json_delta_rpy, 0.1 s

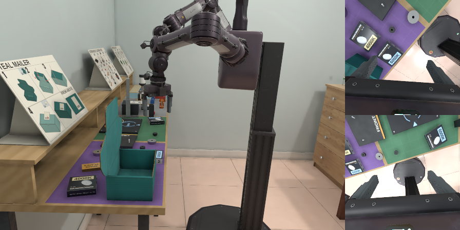R 438 74 321, 0 0 -100, 0 -100 0, 110. L 379 310 193, 0 0 -100, -70 -71 0, 110. Base. Camera 86 1407 504, 19 -94 -28, -98 -21 3

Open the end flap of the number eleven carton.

{"right": {"position": {"x": -0.2, "y": 1.5, "z": 0.0}, "rotation": {"roll": -0.1, "pitch": 0.0, "yaw": 0.0}}, "left": {"position": {"x": -0.3, "y": 1.1, "z": -0.2}}, "base": {"forward": 1.2, "left": -5.7, "turn_left": 0.4}}
